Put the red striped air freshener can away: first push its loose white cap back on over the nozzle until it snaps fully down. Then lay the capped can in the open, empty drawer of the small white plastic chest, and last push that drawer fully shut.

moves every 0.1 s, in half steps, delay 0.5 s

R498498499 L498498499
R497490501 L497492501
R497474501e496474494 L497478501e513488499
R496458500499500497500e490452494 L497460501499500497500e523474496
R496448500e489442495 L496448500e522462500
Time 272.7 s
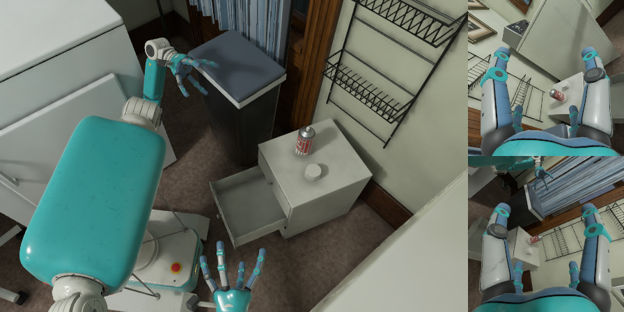C558 R490691299500507600595470503126t500427623i572500623m500572623r428500623e447740223 L465693444574506433433512427126t500573623i573500623m500427623r427500623e403754456

R498444499e494442498 L498444499e519456508
R500448500e494448500 L500448500e515456506
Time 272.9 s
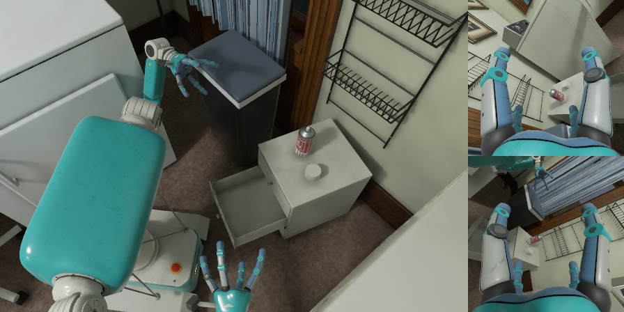C558 R490691299499507600595470503126t500427623i572500623m500572623r428500623e447740223 L464693444574507433433512427126t500573623i573500623m500427623r427500623e403754456

R500454500e490452503 L498454499e511460500
R500458500e490454504 L500458500e509460499
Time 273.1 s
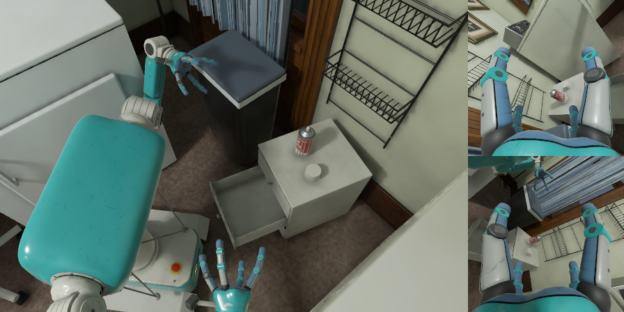C558 R489687299499507600595470503126t500427623i572500623m500572623r428500623e448738222 L464690444574506433433512427126t500573623i573500623m500427623r427500623e404752456

R500464500e488460504 L502464501e509464495
R502480501501500503500e485470505 L502476501501500503500e505474487
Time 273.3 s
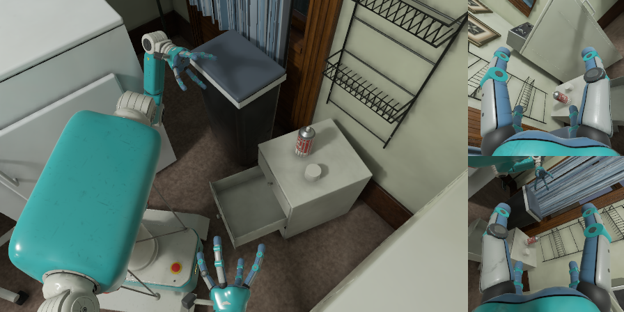C558 R489681299500508600595469503126t500427623i572500623m500572623r428500623e446731222 L464684444574505433433513427126t500573623i573500623m500427623r427500623e406748456

R502494501 L500492500
hold
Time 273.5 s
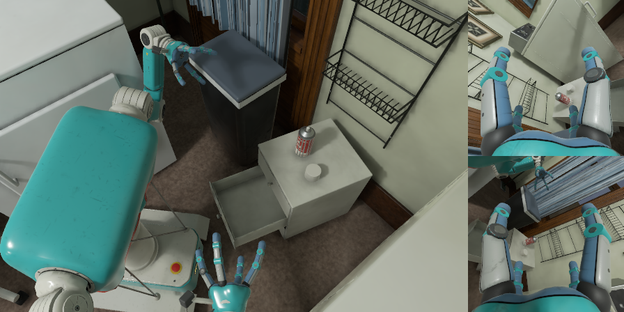C558 R489676299500508600595469503126t500427623i572500623m500572623r428500623e446725221 L464679444574505433433512427126t500573623i573500623m500427623r427500623e408743457

hold
hold
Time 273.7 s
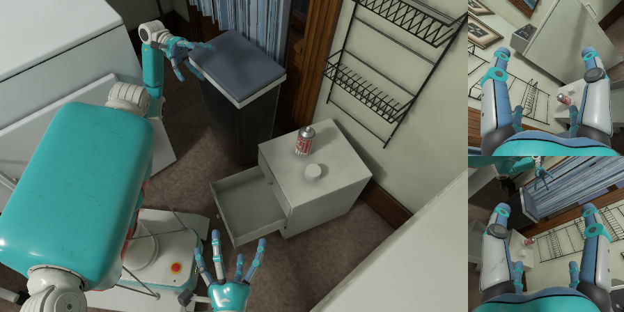C558 R489672299500508600595469503126t500427623i572500623m500572623r428500623e445720222 L464675444574506433433512427126t500573623i573500623m500427623r427500623e409739457

hold
R498496499 L500496500
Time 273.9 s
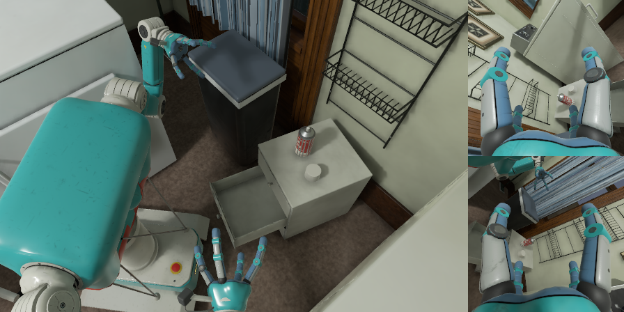C558 R490670300499507600595470503126t500427623i572500623m500572623r428500623e444717222 L464673444574507433433512427126t500573623i573500623m500427623r427500623e410736456

L503492499496502498500
L507488494489504500500
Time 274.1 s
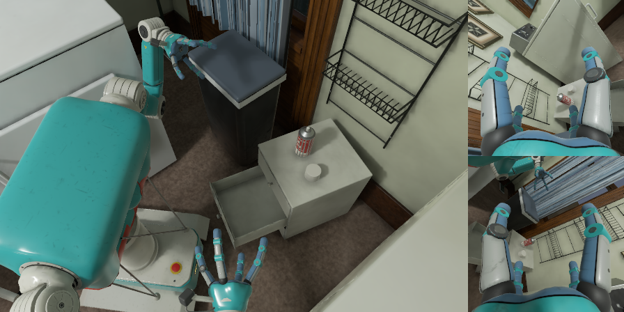C558 R490671299499507600596471503126t500427623i572500623m500572623r428500623e443717223 L465673444574507433433512427126t500573623i573500623m500427623r427500623e410736456

L513480490484506502500
L518474488478510502500
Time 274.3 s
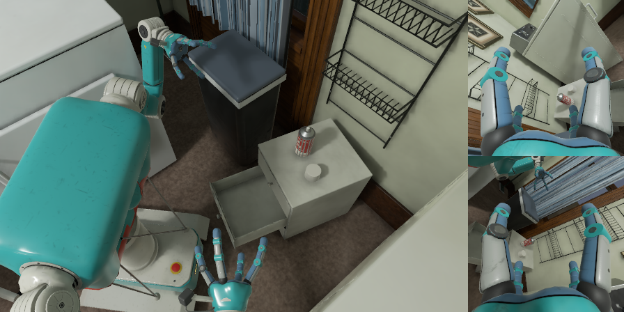C558 R490671299499507600596471503126t500427623i572500623m500572623r428500623e443716223 L464673444574507433433512427126t500573623i573500623m500427623r427500623e410736456

L526466485469516502500e522498505
L532458480462520504500e524496505
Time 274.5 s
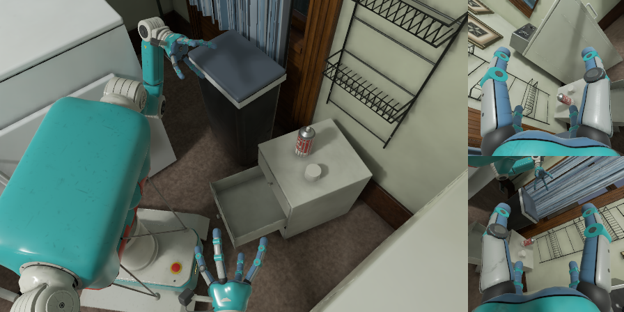C558 R490671299499507600596471503126t500427623i572500623m500572623r428500623e443716222 L465673444573506432432511427126t500573623i573500623m500427623r427500623e410735456

L535452478458522509500e530494506
L538446476452526513500e537494504
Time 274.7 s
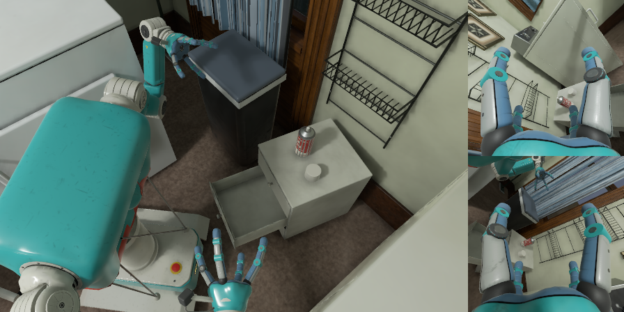C558 R490671299499507600596471503126t500427623i572500623m500572623r428500623e443716222 L466672443572504431431508428126t500573623i573500623m500427623r427500623e411736456

L544444477446530517500e542494504
L551440475441536523500e544492503
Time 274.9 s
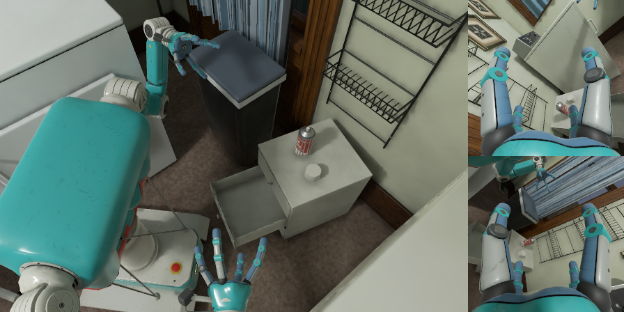C558 R490671299499507600596471503126t500427623i572500623m500572623r428500623e443717222 L469668441568496427427498432126t500573623i573500623m500427623r427500623e414735456

L555440475439540529500e546490504
L561438473436542535500e549488502
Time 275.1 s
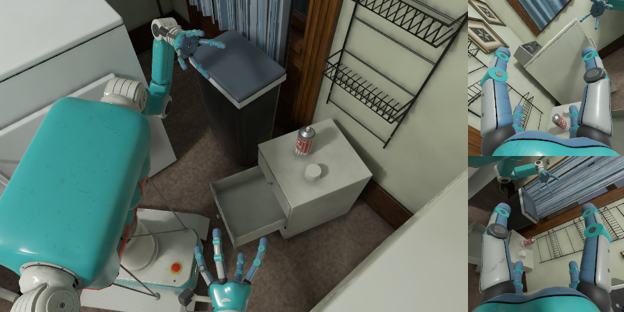C558 R490671299499507600596471503126t500427623i572500623m500572623r428500623e443717222 L472664439563488424423489437126t500573623i573500623m500427623r427500623e415735457

L570442472436544541500e551486501
L577446469436548545500e554484500
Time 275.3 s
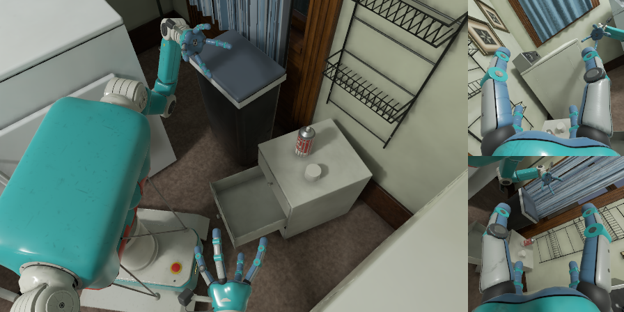C558 R490671299499507600596470503126t500427623i572500623m500572623r428500623e443716222 L476658436556477421418474449126t500573623i573500623m500427623r427500623e419734458

L586454468438550552500e552482500
L597464464437552559500e552478500
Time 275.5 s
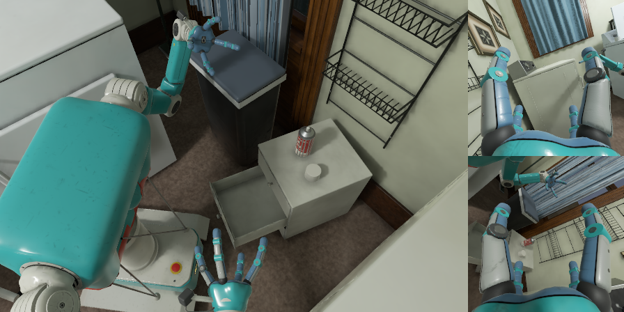C558 R490670299499507600596470503126t500427623i572500623m500572623r428500623e443716222 L481651434547465419415457469126t500573623i573500623m500427623r427500623e424733458

L603476458438550563500
L610490452441548567500
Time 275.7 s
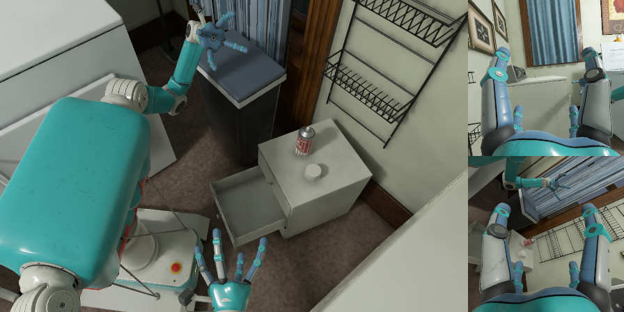C558 R490671299499507600596471503126t500427623i572500623m500572623r428500623e443717222 L488645431540452422419441495126t500573623i573500623m500427623r427500623e429732459

L614504449444546570500
L615520445447542571500
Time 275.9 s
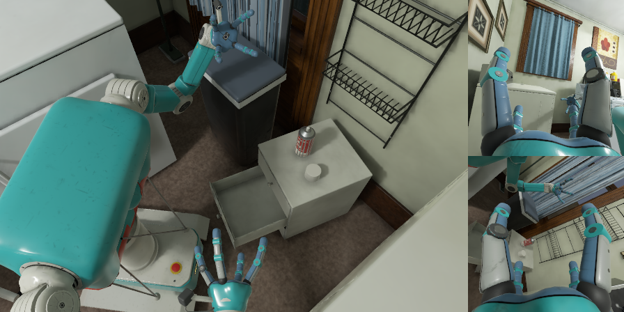C558 R490671299499507600596471503126t500427623i572500623m500572623r428500623e443716222 L497639427536441427433430524126t500573623i573500623m500427623r427500623e435730459

L616538443449536572500
L611554444451530573500
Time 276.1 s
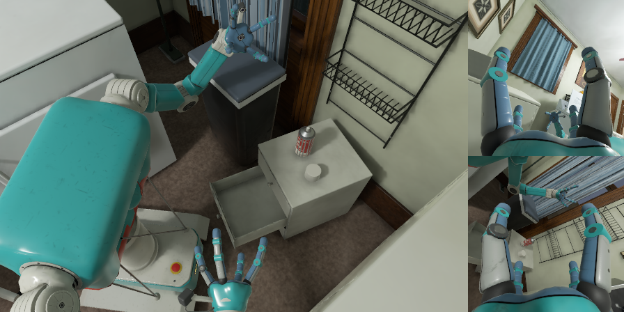C558 R490671299500507600595470503126t500427623i572500623m500572623r428500623e443716222 L508636423536433435457426552126t500573623i573500623m500427623r427500623e441728459

L604568447454522570500
L595578452458514567500e533472498
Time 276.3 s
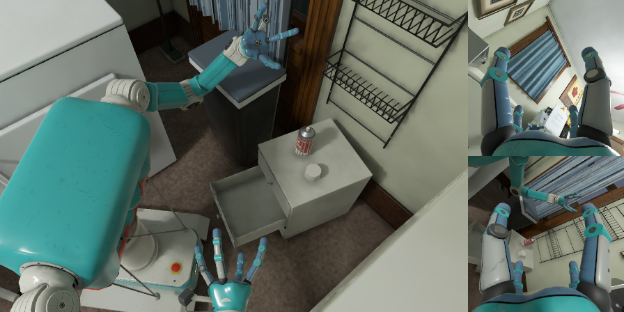C558 R490671299499507600596471503126t500427623i572500623m500572623r428500623e443716222 L523636417544430444494435576126t500573623i573500623m500427623r427500623e449723458

L586588459459508563500e532468502
L572592471463502560500e526468504
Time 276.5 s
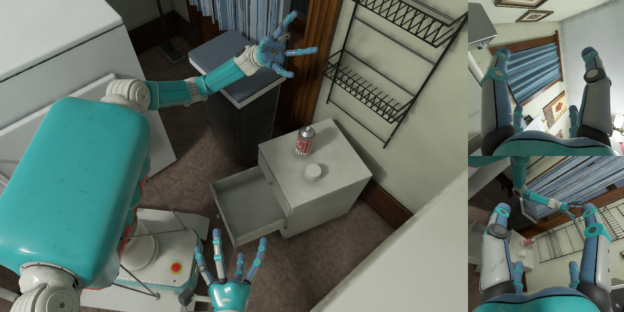C558 R490671299499507600596471503126t500427623i572500623m500572623r428500623e443716222 L533638412552432448515447584126t500573623i573500623m500427623r427500623e451722459

L561594482467496556500e524470503
L551592491470492548500e523470503
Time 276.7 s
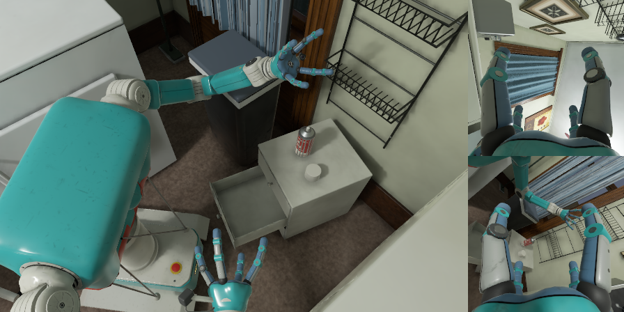C558 R490671299499507600596471503126t500427623i572500623m500572623r428500623e443716222 L548647405567441455539476589126t500573623i573500623m500427623r427500623e458717458

L542588502475488541500e518472503
L533580509477486536500e516474502
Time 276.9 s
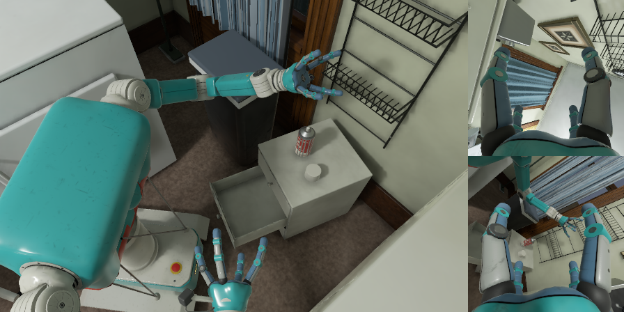C558 R490671299499507600596471503126t500427623i572500623m500572623r428500623e443716222 L556654401576449458545493589126t500573623i573500623m500427623r427500623e460716458

L523572513481484531500e514476502
L517560516485484526500e512480503
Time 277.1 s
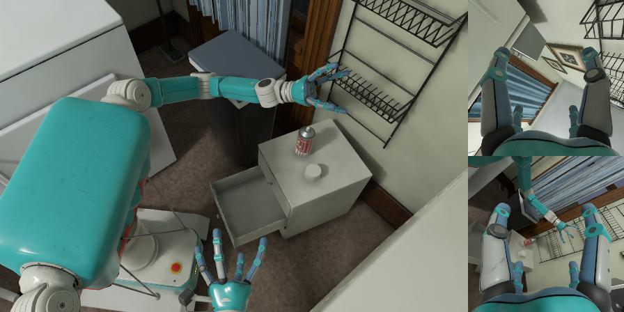C558 R490671299499507600596471503126t500427623i572500623m500572623r428500623e443717222 L563665398585462464544515588126t500573623i573500623m500427623r427500623e463713458

L512548518487486521500e510484502
L508540516490486515500e508488501
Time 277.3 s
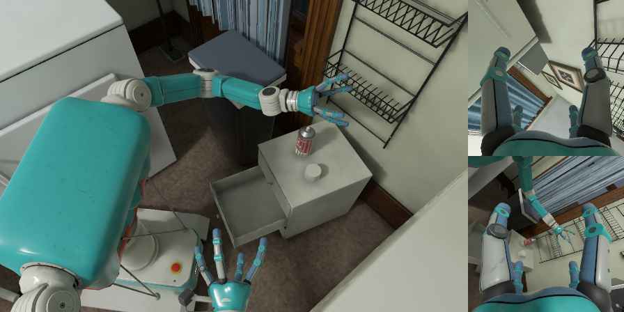C558 R490671299499507600596471503126t500427623i572500623m500572623r428500623e443717222 L569676398592473471537532587126t500573623i573500623m500427623r427500623e465710458

L505528515494490510500e506490500
L501516509495494507500e503494499
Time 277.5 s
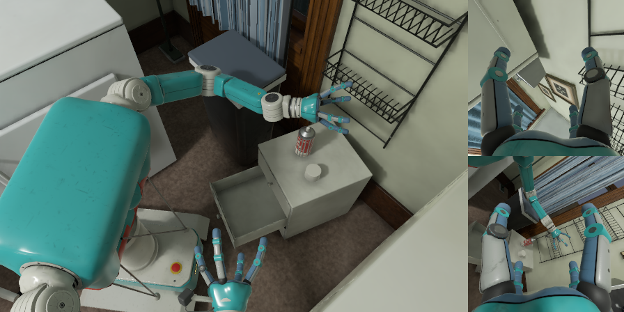C558 R490671299499507600596470503126t500427623i572500623m500572623r428500623e443716222 L573685399596483478527543586126t500573623i573500623m500427623r427500623e467707458

L500506504e503496499
hold
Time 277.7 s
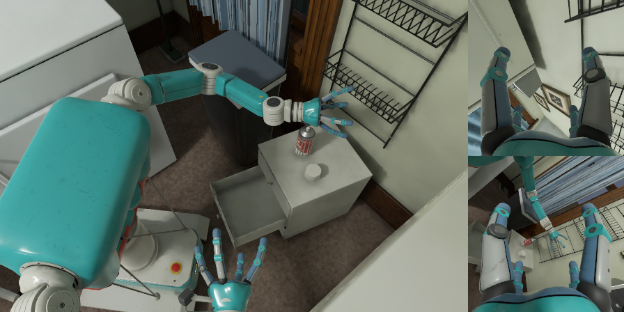C558 R490671299499507600596471503126t500427623i572500623m500572623r428500623e443716222 L575691401598491484518549585126t500573623i573500623m500427623r427500623e468705458

hold
hold
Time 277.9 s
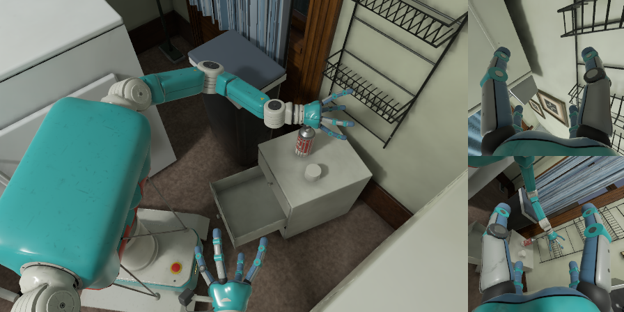C558 R490671299499507600596471503126t500427623i572500623m500572623r428500623e443717222 L576696403599495489512553584126t500573623i573500623m500427623r427500623e469704458

hold
hold
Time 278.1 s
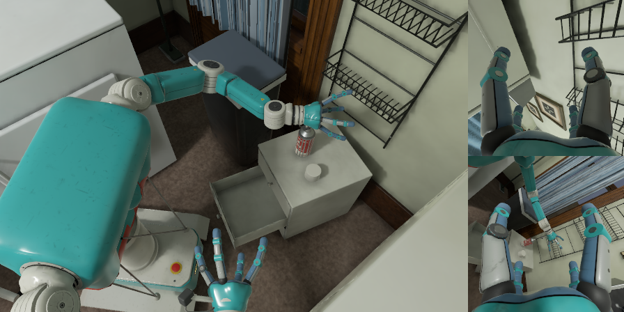C558 R490670299499507600595470503126t500427623i572500623m500572623r428500623e443716222 L576697404600497491509555583126t500573623i573500623m500427623r427500623e469703458

L497494501
L496492500
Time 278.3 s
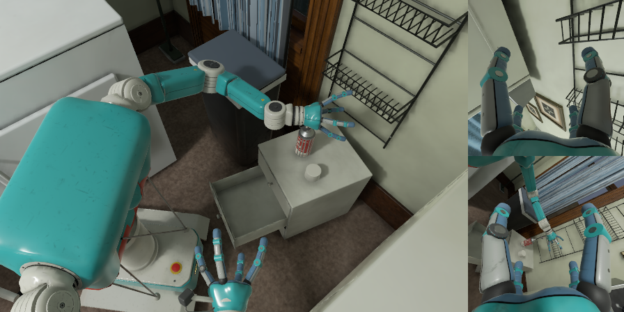C558 R490671299499507600596471503126t500427623i572500623m500572623r428500623e443717222 L576698404600498491509555583126t500573623i573500623m500427623r427500623e470703458

hold
hold
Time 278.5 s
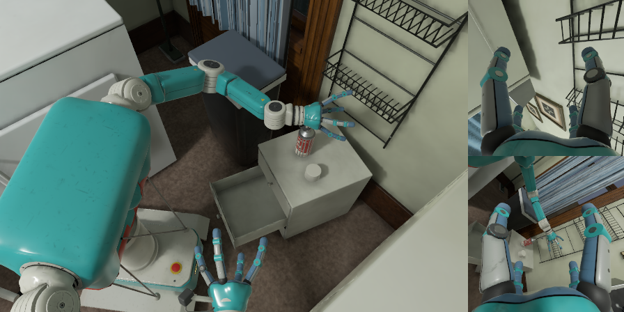C558 R490671299499507600596471503126t500427623i572500623m500572623r428500623e443716222 L576698404600497491509555583126t500573623i573500623m500427623r427500623e470703458

hold
L496512500499496508500t500498501i497500501m500503501r503500501
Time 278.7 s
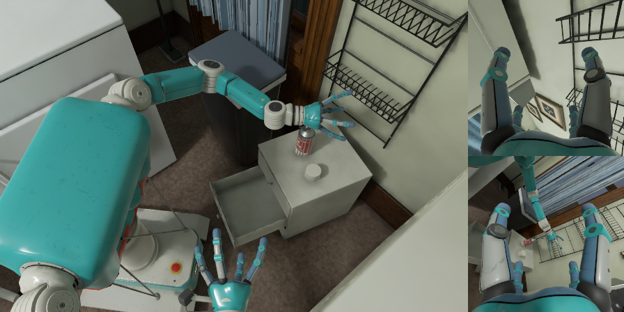C558 R490671299499507600596471503126t500427623i572500623m500572623r428500623e443716222 L576698404600497491509555583126t500573623i573500623m500427623r427500623e470703458

L490530498497494518500t500491503i487500504m500513504r513500504
L486544497493492527500t500495500i495500501m500505501r505500501
